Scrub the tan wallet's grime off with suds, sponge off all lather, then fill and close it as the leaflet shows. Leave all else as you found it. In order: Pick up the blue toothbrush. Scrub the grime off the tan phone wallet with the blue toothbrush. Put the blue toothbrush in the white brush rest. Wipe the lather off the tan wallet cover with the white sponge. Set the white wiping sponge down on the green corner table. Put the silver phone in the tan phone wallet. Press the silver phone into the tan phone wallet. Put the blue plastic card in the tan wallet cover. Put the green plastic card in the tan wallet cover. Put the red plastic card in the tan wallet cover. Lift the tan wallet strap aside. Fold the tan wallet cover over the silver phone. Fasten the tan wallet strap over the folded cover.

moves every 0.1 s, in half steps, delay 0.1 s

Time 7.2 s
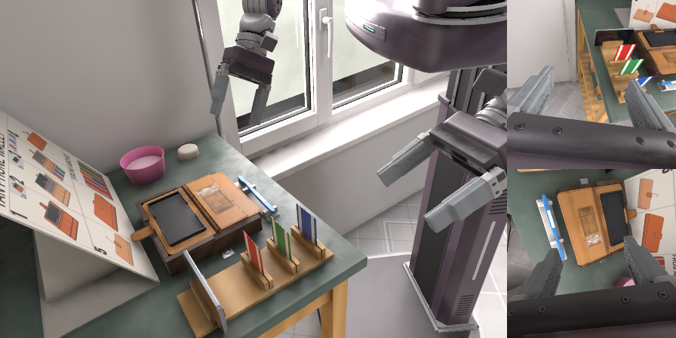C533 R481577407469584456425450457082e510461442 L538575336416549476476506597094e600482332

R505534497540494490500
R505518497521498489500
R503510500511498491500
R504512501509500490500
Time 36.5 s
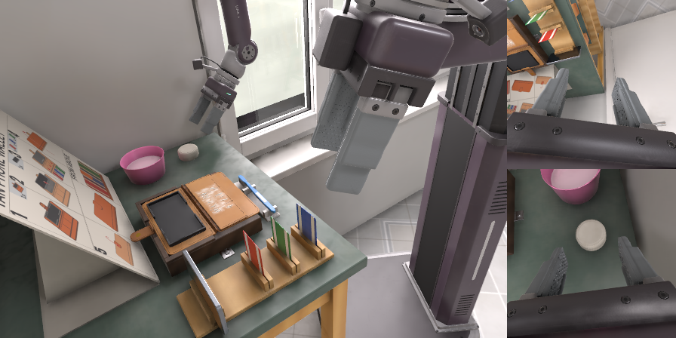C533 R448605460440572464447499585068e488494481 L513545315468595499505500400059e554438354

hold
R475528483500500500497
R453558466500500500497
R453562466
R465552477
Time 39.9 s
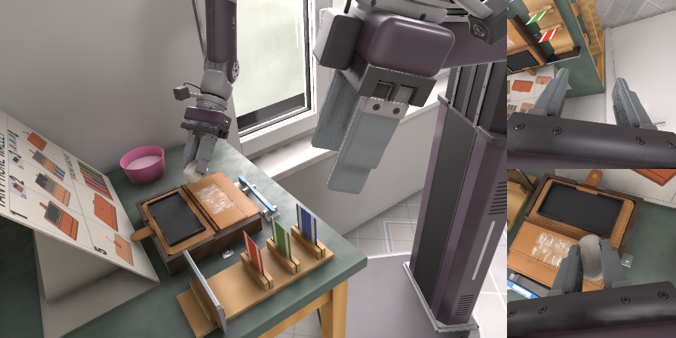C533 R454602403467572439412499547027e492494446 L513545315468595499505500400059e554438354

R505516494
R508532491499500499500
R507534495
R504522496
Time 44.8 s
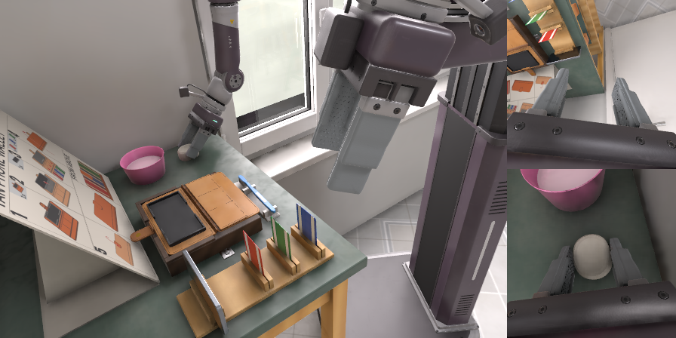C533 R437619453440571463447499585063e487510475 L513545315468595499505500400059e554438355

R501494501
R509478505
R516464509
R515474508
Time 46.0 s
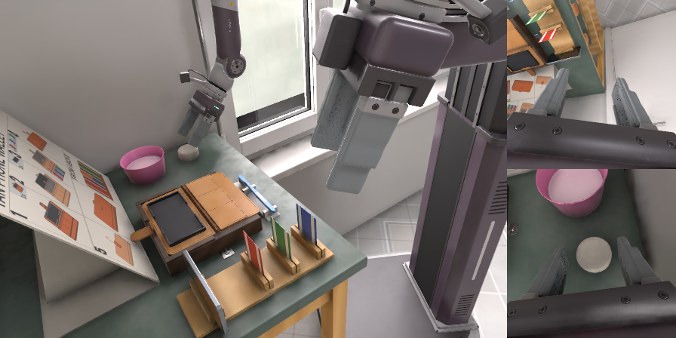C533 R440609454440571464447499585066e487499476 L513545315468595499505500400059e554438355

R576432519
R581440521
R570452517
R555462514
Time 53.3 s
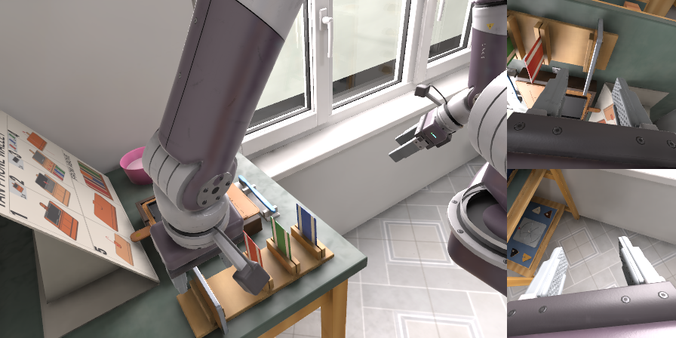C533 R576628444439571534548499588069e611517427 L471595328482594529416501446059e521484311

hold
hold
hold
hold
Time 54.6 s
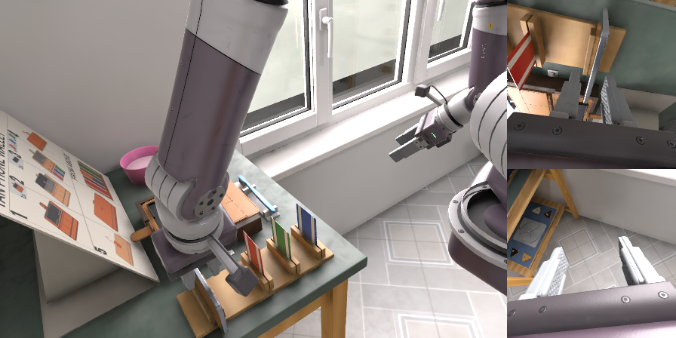C533 R576628444439571534548499588069e611517427 L467603334482594528415500447030e514490315

L500512503
L503504500
hold
hold
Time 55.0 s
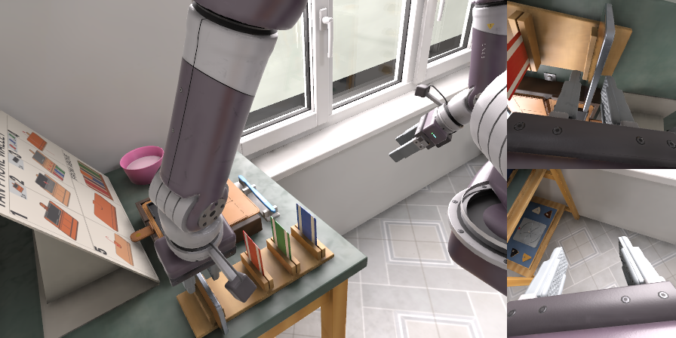C533 R576628444439571534548499588069e611517427 L467608336482594529415500447030e512494316

L500498500500500500470
hold
hold
hold
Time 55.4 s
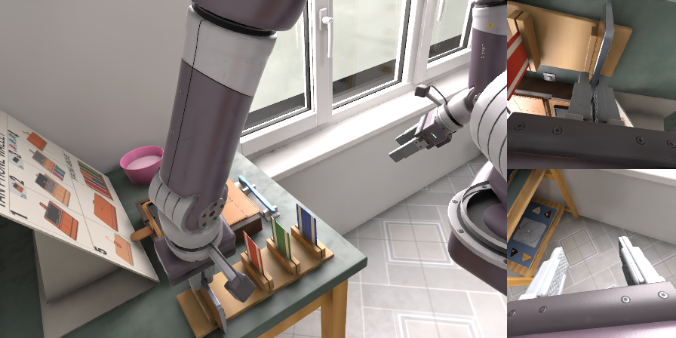C533 R576628444439571534548499588069e611517427 L466608336482594529415500447007e512494316

hold
hold
L503490500
L504480498
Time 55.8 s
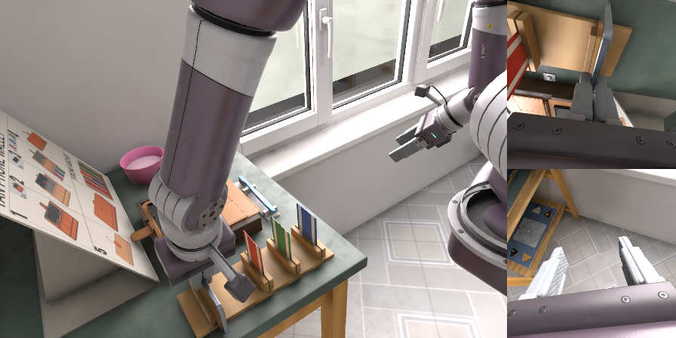C533 R576628444439571534548499588069e611517427 L466608336482594529415500447007e512494316

L504464496
L507450493503498500500
L512428484508486499500e546456484
L514414478515472498500
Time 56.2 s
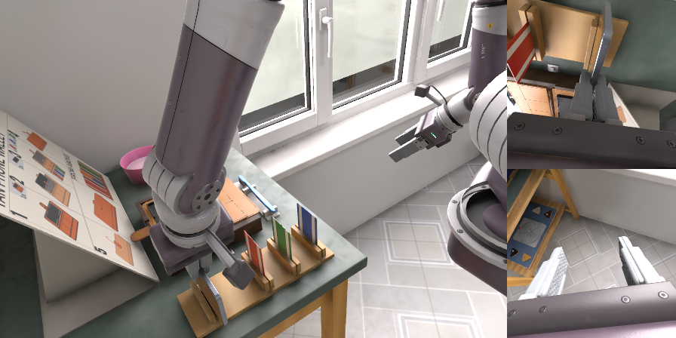C533 R576628444439571534548499588069e611517427 L467599335481594530416501445007e515489315

L509418490527458500500
L501430508538450502500
L493438520544450504500e542484492
Re500500500 L487440526546452509500e532482494
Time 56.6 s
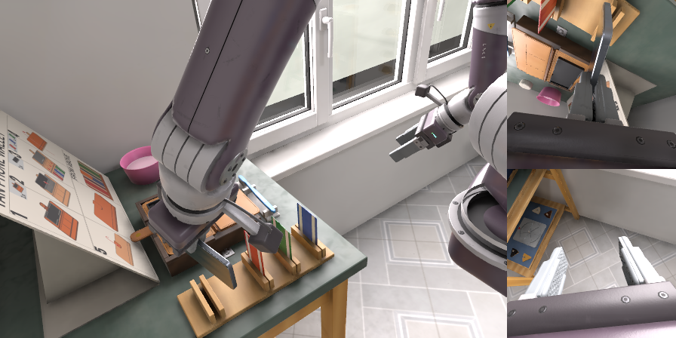C533 R576628444439571534548499588069e611517427 L468583335469585542438515423007e528481311

L486440531548456515500e530488500
Re501500499 L484440534549458520500e527492503
L484440539552462522500e517500505
L483440546554466524500
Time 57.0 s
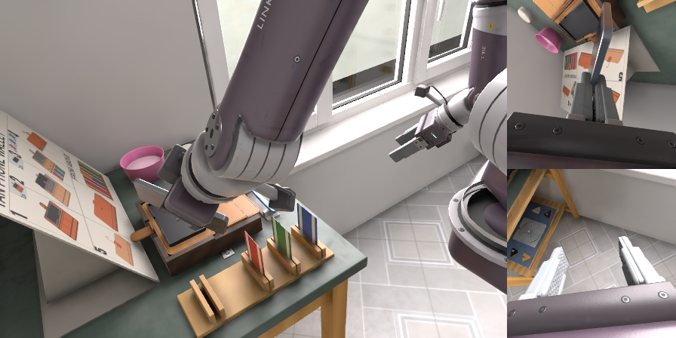C533 R576628444439571534548499588069e611517427 L464570342444562555462539416007e535478311

L479446554554470526500
L478454561556474528500
L480464565557476529500
L480472568558478528500
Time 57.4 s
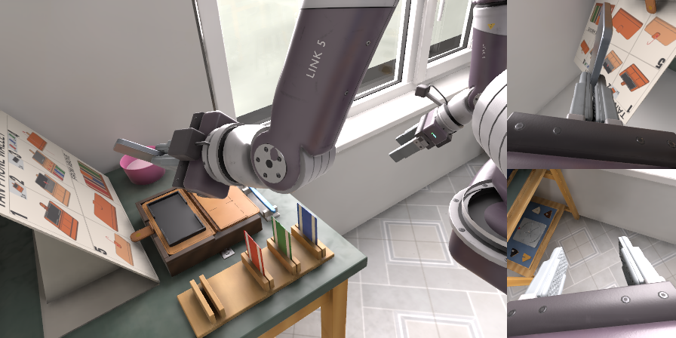C533 R576628444439571534548499588069e611517427 L459560354422525557470565430007e536483315

L480484571560478523500
L482498572561476519500
L483518568560472513500
L487534560557466508500
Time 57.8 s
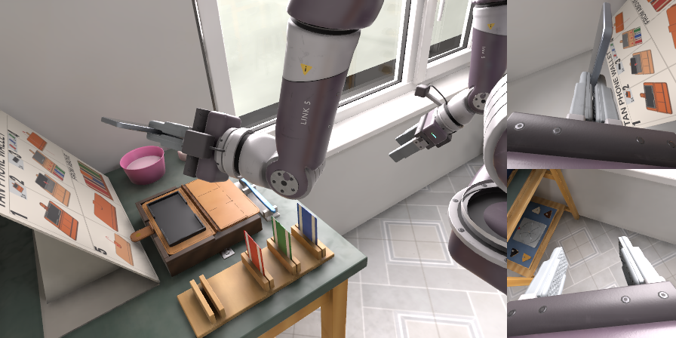C533 R576628444439571534548499588069e611517427 L453558369411488543468585458007e527498329

L490552547552460498500
L494564534546456490500
L497570521539450483500
L500572516534448477500
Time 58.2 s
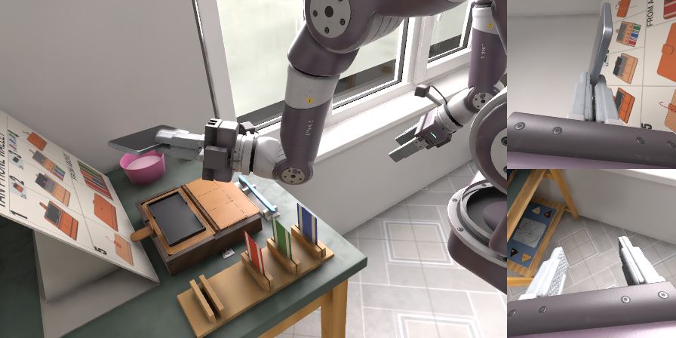C533 R576628444439571534548499588069e611517427 L450569378402480505480596483007e525517350

L501572511529446473500
L501568511524446470500
R501498499 L504564511518446468500
L506562508516446466500
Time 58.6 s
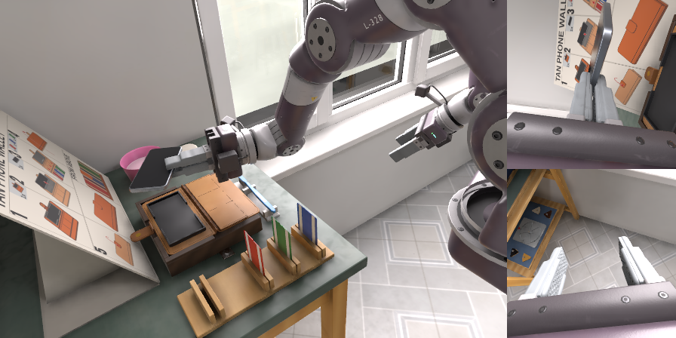C533 R576628444439571534548499588069e611517427 L449584380408503462504600498007e526528364

L507560507515446465500
L509558505514448467500e459546549
L509556502510456471500
L507548498509468478500
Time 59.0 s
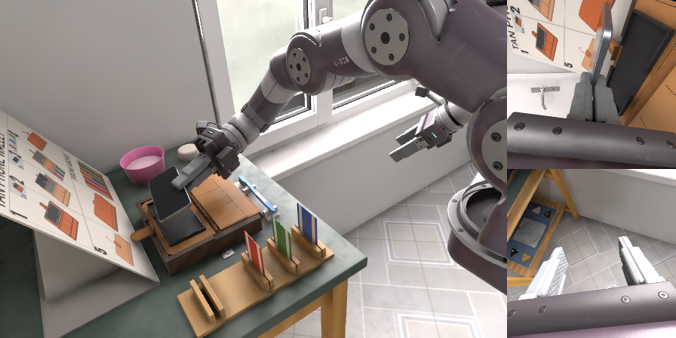C533 R576628444439571534548499588069e611517426 L450598381434528430526595514007e520539375

L504528498506484490500
hold
hold
hold
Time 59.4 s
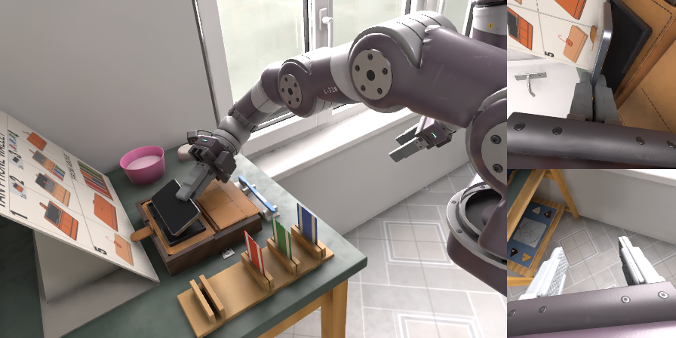C533 R576628444439571534548499588069e611517426 L451604381445535425531593521007e517548376

L501496499
hold
L499498499
L496502502503502503500
L496506502
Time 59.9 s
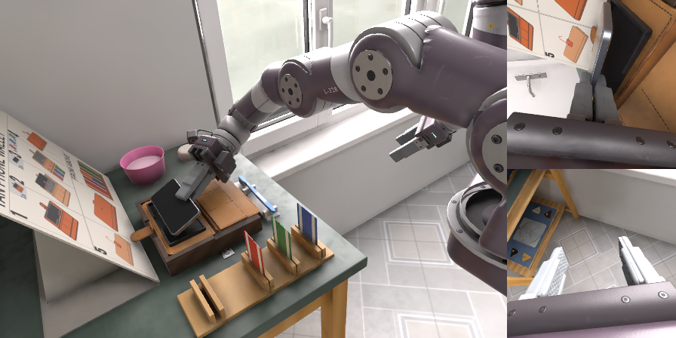C533 R576628444439571534548499588069e611517426 L451604382444535425531593521007e516549376

L499510499502502504500
L500508494
L501502493
L504500490
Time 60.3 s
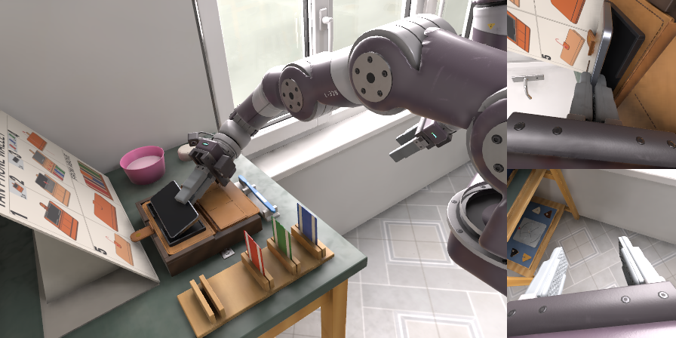C533 R576628444439571534548499588069e611517426 L450606382442535426529593522007e517550376

L505500488
L502500491499498499500
L498500496497498497500
L497502497497500497500
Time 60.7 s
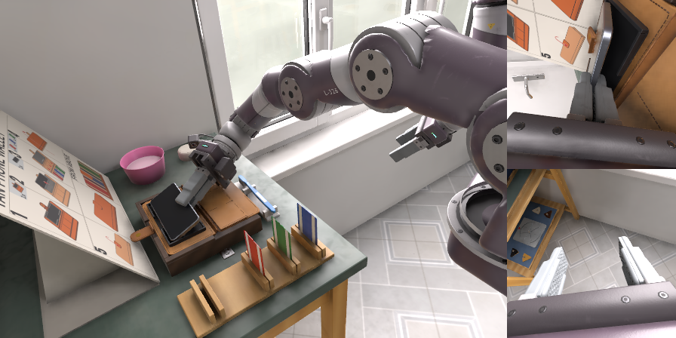C533 R576628444439571534548499588069e611517426 L450606381443535425530593521007e516549376

L496500499
hold
hold
hold
L499494499505502491513
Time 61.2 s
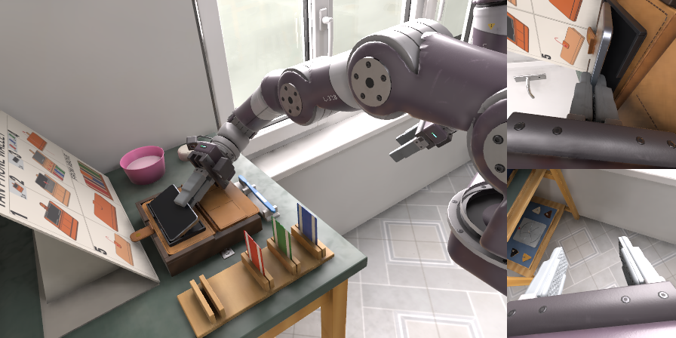C533 R576628444439571534548499588069e611517426 L450606380444534425531593519007e516552376

L497490500510502482522
L500494500514500475500
L503498500518500471503
L501500499519500469500
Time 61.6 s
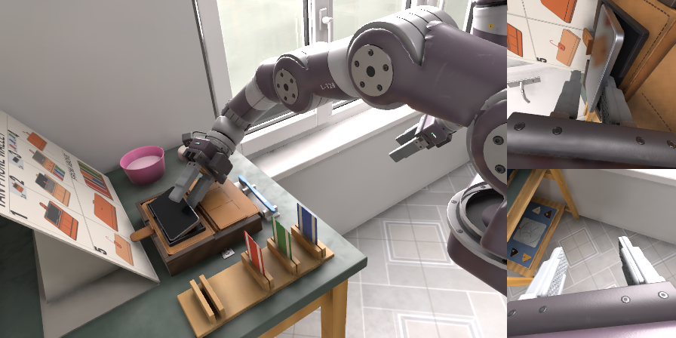C533 R576628444439571534548499588069e611517426 L449606381448545427541588525029e514545375

L503500500519500469500
L504502501521500468500
L504502501519500469500
L506502502517500475500
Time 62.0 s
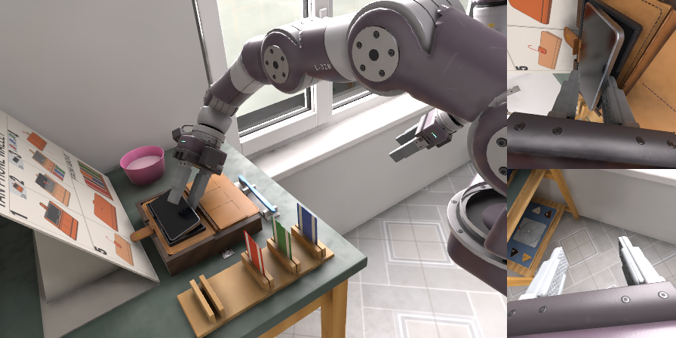C533 R576628444439571534548499588069e611517426 L450606381461566436560571536032e511535372

L509500502513500479500
L510492504508500488500
L509484502505502497486
L503486500509508505500
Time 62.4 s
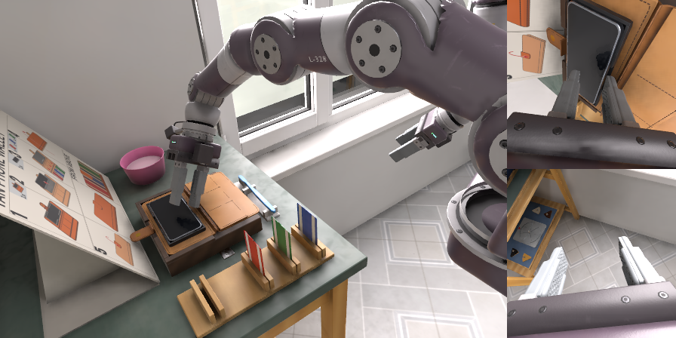C533 R576628444439571534548499588069e611517426 L451607382472577443570557542032e508531369

L494490495516514512482
L475496486522516514500
L458504481523518513500
L464512484523518513500
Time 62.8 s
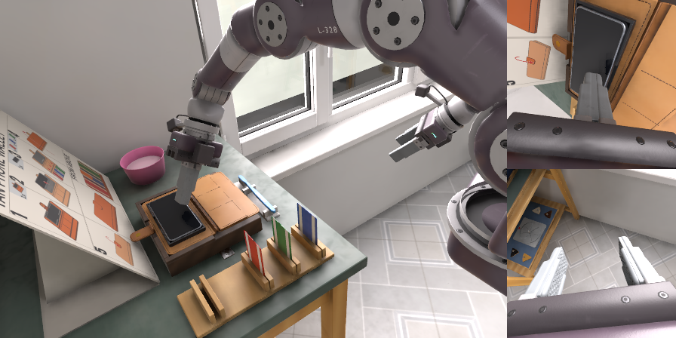C533 R576628444439571534548499588069e611517426 L449605381462580454570557542000e510521365

L482516490519514512500
L496512496512508508500
L501508499
L501504499
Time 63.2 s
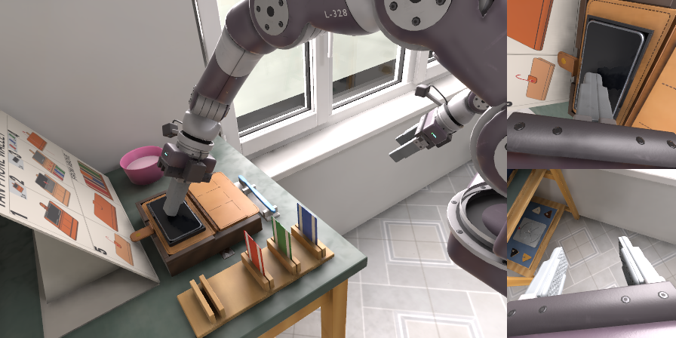C533 R576628444439571534548499588069e611517426 L444608379452582470570557543000e510517360

hold
hold
L501512499
L500520497
L501528496
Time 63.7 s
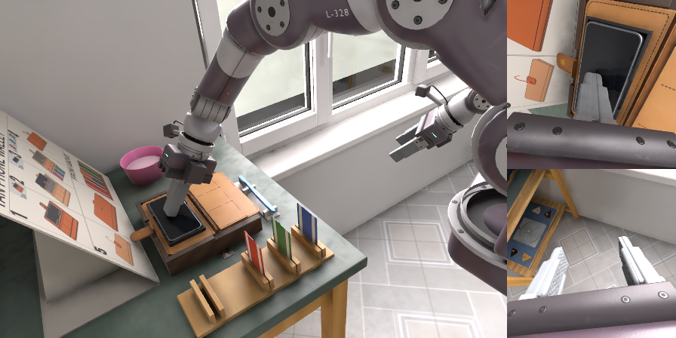C533 R576628444439571534548499588069e611517426 L444609379451582470570557543000e510517360

L501536496
hold
hold
L494504500500500500510
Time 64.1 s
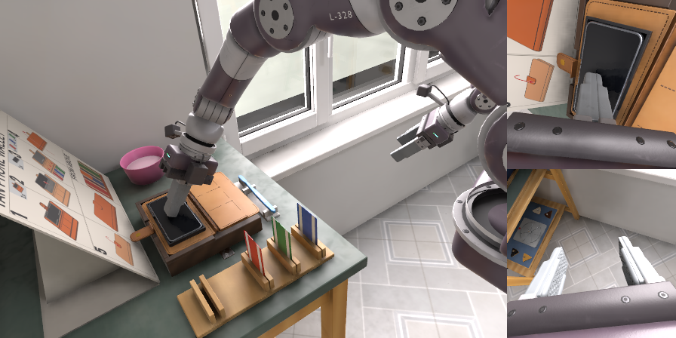C533 R577627444438571534548499588069e611517426 L444609379450581470569559543000e510519360

L494504500501500499505
hold
L500508500
hold
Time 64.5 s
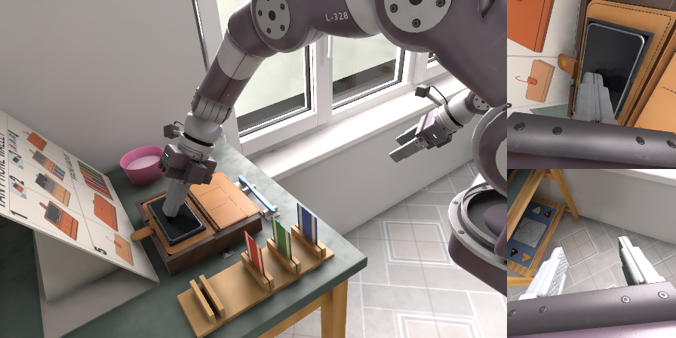C533 R576628444439571534548499588069e611517426 L443609379450581469569559542000e510518360

L499502499
hold
L501500499
L501508499
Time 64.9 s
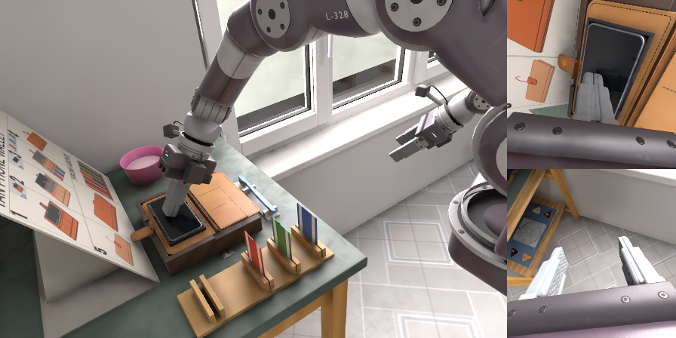C533 R576628444439571534548499588069e611517426 L443609379450581469569558543000e510518360

L503522497501500499500
L503526497501500496500
hold
L501526496
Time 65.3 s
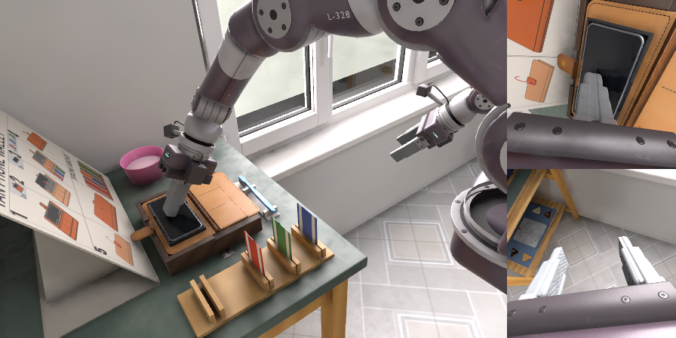C533 R577627444439571534548499588069e611517426 L443609379450581470569558543000e510518360

hold
R497500500
L501520496
L503508497
L503504497
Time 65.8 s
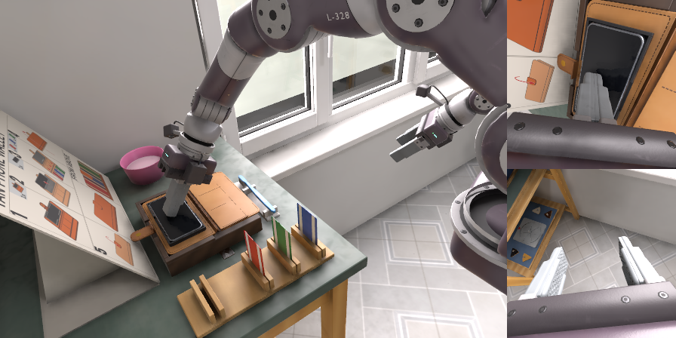C533 R577628444439571534548499588069e611517426 L443609379451581470569558543000e510518360

hold
hold
L503508497509500487500
L501512499515500474500
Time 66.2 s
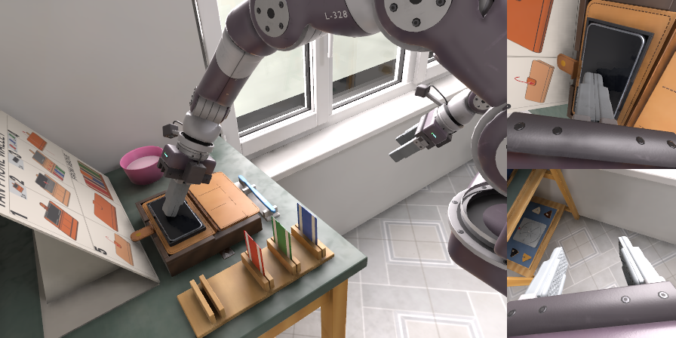C533 R576628444439571534548499588069e611517426 L443609379452583470570556543000e510518360

L500520497519500469500
L500528497518500471500
L500532497512500481500
L500536497
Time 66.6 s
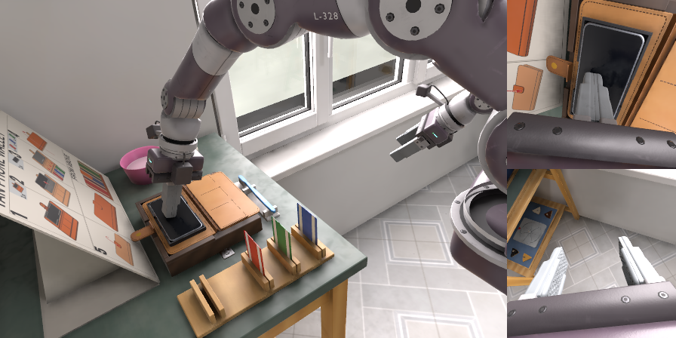C533 R577627444439571534548499588069e611517426 L443609379470594482580535549000e504515356

L500540497
L500542497
L494504500500500500500
hold
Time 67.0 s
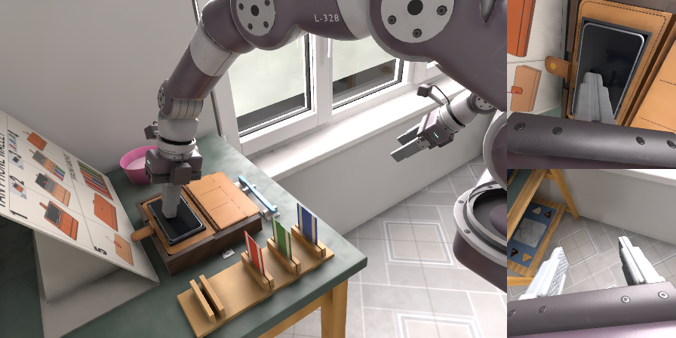C533 R577627444438571534548499588069e611517426 L443609379470594482580535549000e503516355

hold
hold
hold
L500500500499500504500
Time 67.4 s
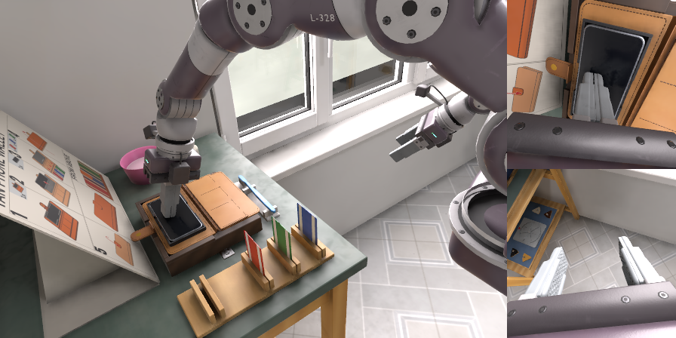C533 R576628444439571534548499588069e611517426 L443609379471594482580534549000e504515355

L506490500496502507508
L520456496492510503500
L536418492487520497510
L557408487484530491500
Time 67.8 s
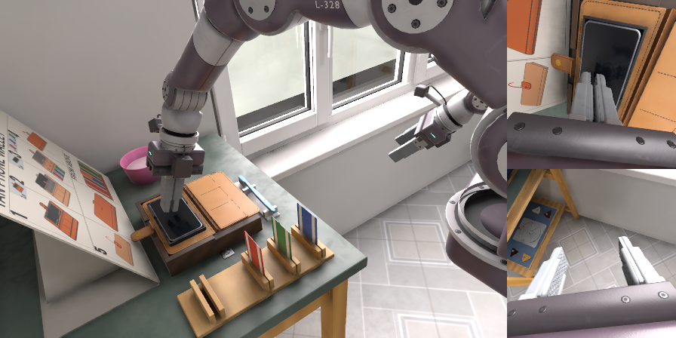C533 R576628444439572534548499588069e611517426 L445603379468592479582538543016e506511355

L574416483479538487511
L587432480475544486500
L595448480475546486510
L602466478475548486500
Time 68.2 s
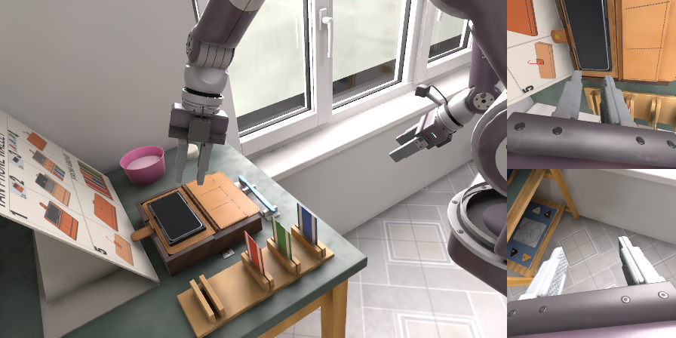C533 R576628444439571534548499588069e611517426 L461587375468591475593536511037e517495352

L608480475475550486510
L610490475475552486500
L609498476475554486511
L608506478475558486500
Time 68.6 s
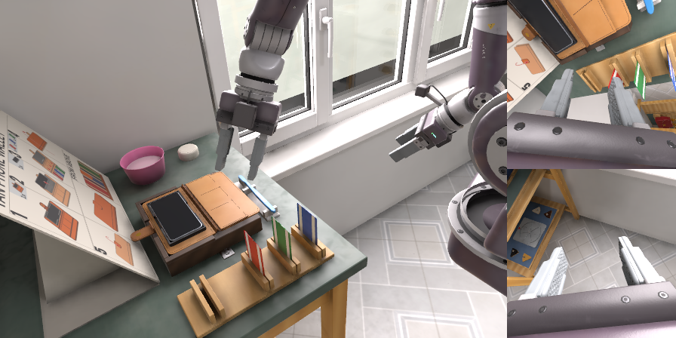C533 R576628444439571534548499588069e611517426 L484584371466589471592525469058e531484349

L608512478475560486510
L605522478475564486500
L596532478477562487504
L570542484481548491500
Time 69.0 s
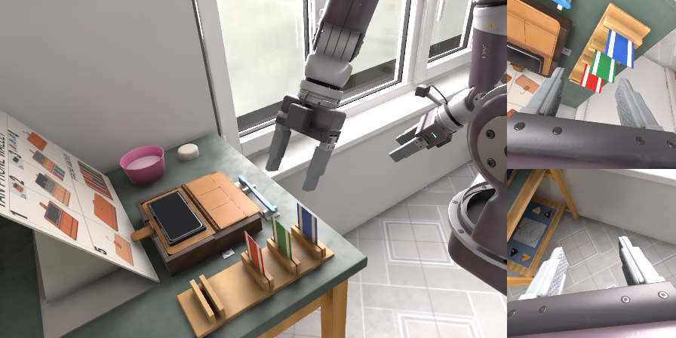C533 R576628444439571534548499588069e611517426 L506588367460588473569509428072e544480347

L540546490487530494500
L518532495493514496500
hold
hold
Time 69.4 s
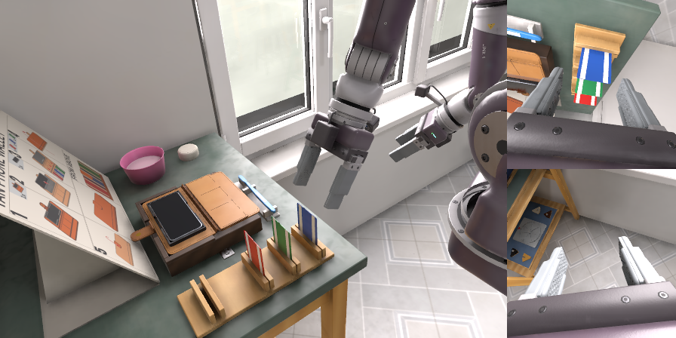C533 R576628444439571534548499588069e611517426 L514595365458586473553500415072e548484351

hold
hold
L491522486501500499497
L483542477500500500494
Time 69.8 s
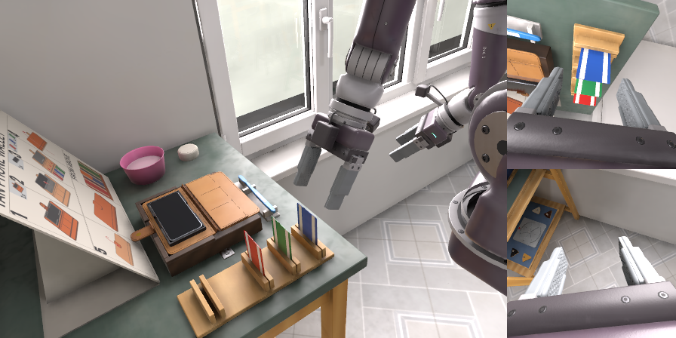C533 R576628444439571534548499588069e611517426 L514596365458587474553500415072e548484351

L482542478
L485530487500502500500
L494516492
L498504496
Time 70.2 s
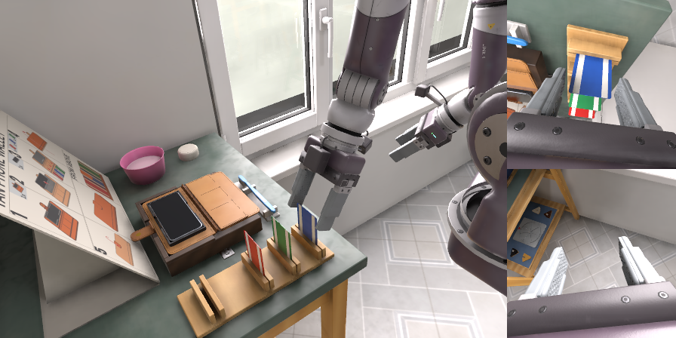C533 R576628444439571534548499588069e611517426 L510604361458587473553499415066e544489354

hold
L501498499500500500496
hold
hold
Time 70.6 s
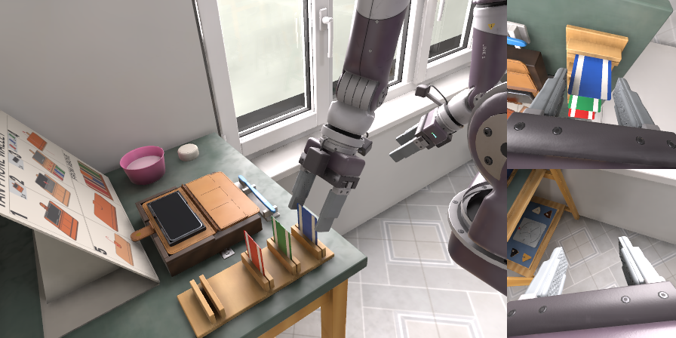C533 R576628444439571534548499588069e611517426 L510604361458587473553499415062e544490354

hold
L500498497500500500487
hold
hold
hold
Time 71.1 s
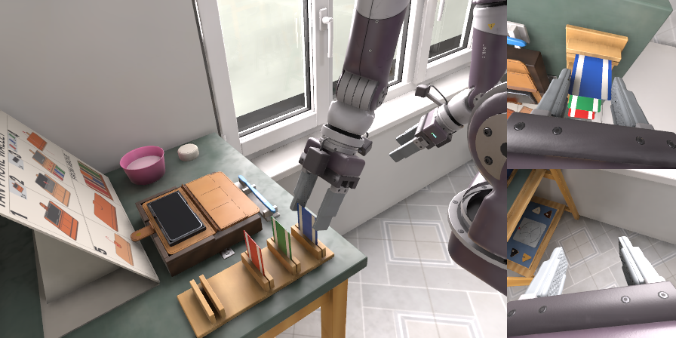C533 R576628444439571534548499588069e611517426 L510604361458587473553499415053e544490354

hold
hold
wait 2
L500488497
L500474497
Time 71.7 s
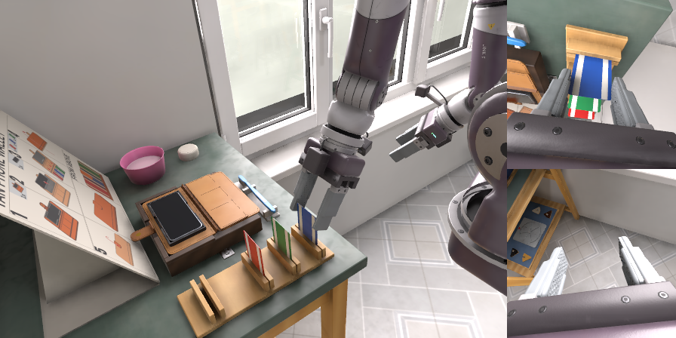C533 R576628444439571534548499588069e611517426 L510604361458587473553499415053e543490354

L500458497
L499444501503494503500
L494434510514470515500
L487434518526446528500
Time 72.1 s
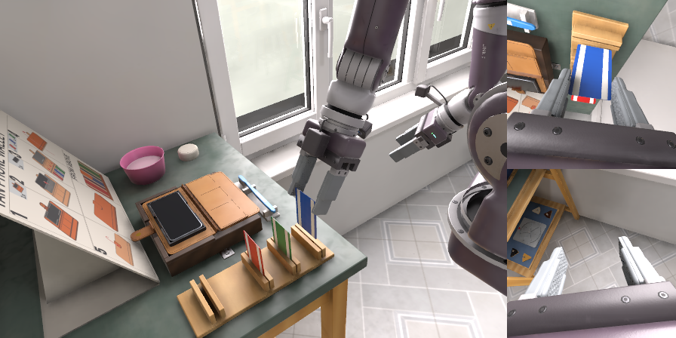C533 R576628444439571534548499588069e611517426 L510594361458587474557503418053e545483349

L480446535535434536500
L475460547536430537500
L471474554539430537500
L469482556541432539500
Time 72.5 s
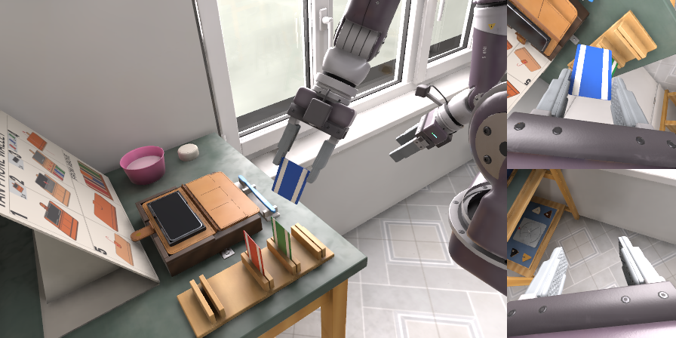C533 R576628444439571534548499588069e611517426 L505583370449581472583538459053e548481347

L469488556543434538500
L469492556543436538500
L469498556545438540500
L472504556548438540500
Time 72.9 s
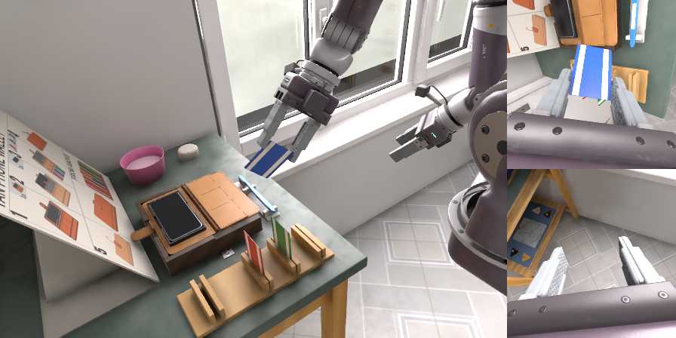C533 R576628444439571534548499588069e611517426 L498581383441575468574565517053e546487355

L472512553548438540500
L473522548548440540500
L477532544549442541500
L480540538551442542500
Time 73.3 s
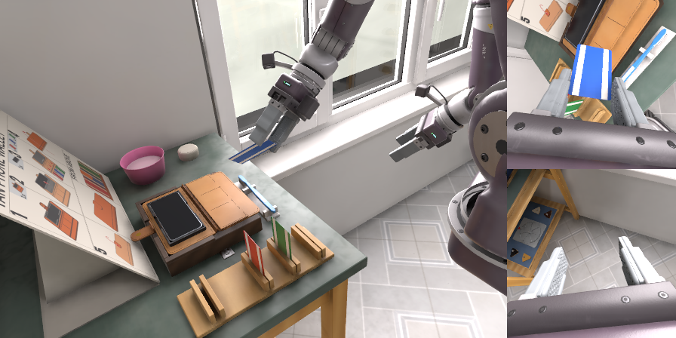C533 R576628444439571534548499588069e611517426 L492585394436568465533566567053e544498365

L482548532552444541500
L483552528554446542500
L484554524552446544500
L487554521551448542500
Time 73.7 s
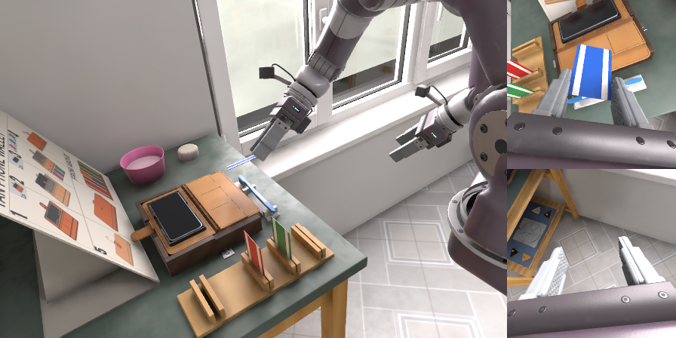C533 R576628444439571534548499588069e611517426 L488595402431561460480536591053e542513374

L491552513543458536500
L495546509533470526500
L499528501519484514500
hold
